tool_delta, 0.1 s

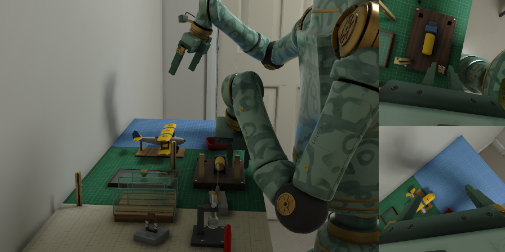R -19 194 1492, -40 89 23, 51 1 86, 110. L 120 363 1073, 3 91 42, 100 1 -8, 28. Base. Camera 429, 0 25 97, 100 -1 0

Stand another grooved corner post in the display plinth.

R500500500 L505500490 B500500500
